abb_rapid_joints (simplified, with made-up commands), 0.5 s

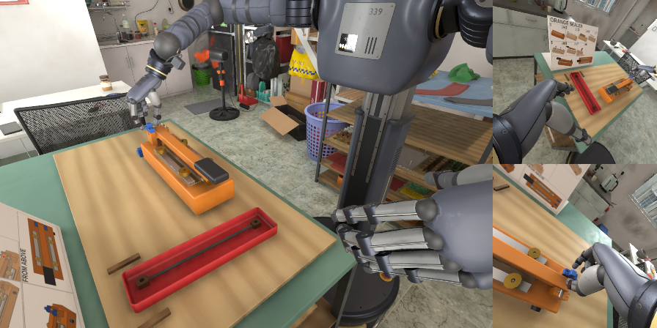R joints 88 73 -101 107 57 -50 50, 549 -367 133, -1 0 -100, 100 -4 -1, 12, tips 15 27 124, 15 67 125, 6 43 73, -10 40 65, -21 38 58. L joints 35 51 -7 87 102 -89 20, 517 297 255, -36 -74 -57, -93 31 18, 96, tips 15 12 123, 21 -106 124, 4 -106 125, -13 -107 122, -28 -104 102. Torso joints 727. Base. Camera 766 371 441, -51 -67 -54, -78 63 -3
T_ROB_R: MoveAbsJ [87.5,72.8,-101.1,107.2,57.3,-50.2,49.8], v10, fine, tool0;
T_ROB_R: g_MoveTo 12.5;
T_ROB_R: Set_thumb [14.9,27.5,124.5];
T_ROB_R: Set_index [14.8,67.1,125.2];
T_ROB_R: Set_middle [6.4,42.8,73.1];
T_ROB_R: Set_ring [-9.8,40.4,65.2];
T_ROB_R: Set_little [-21.3,38.4,58.3];
T_ROB_L: MoveAbsJ [34.6,50.5,-7.3,86.6,102.0,-88.9,20.3], v10, fine, tool0;
T_ROB_L: g_MoveTo 96.0;
T_ROB_L: Set_thumb [15.0,12.0,123.1];
T_ROB_L: Set_index [21.1,-105.7,124.2];
T_ROB_L: Set_middle [4.0,-106.2,125.3];
T_ROB_L: Set_ring [-12.5,-106.9,121.5];
T_ROB_L: Set_little [-28.1,-104.4,102.2];
Set_torso [727.4];
Set_base [0.0,0.0,0.0];

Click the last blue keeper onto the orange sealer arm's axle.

T_ROB_R: MoveAbsJ [88.5,73.7,-99.4,100.6,64.9,-48.7,39.2], v100, fine, tool0;
T_ROB_R: g_MoveTo 12.2;
T_ROB_R: Set_thumb [15.1,27.6,124.5];
T_ROB_R: Set_index [14.5,66.5,125.0];
T_ROB_R: Set_middle [6.3,43.7,74.2];
T_ROB_R: Set_ring [-9.8,40.1,65.5];
T_ROB_R: Set_little [-21.3,38.6,59.5];
T_ROB_L: MoveAbsJ [34.7,50.4,-7.4,86.5,101.9,-88.9,20.3], v10, fine, tool0;
Set_base [0.1,0.0,0.0];
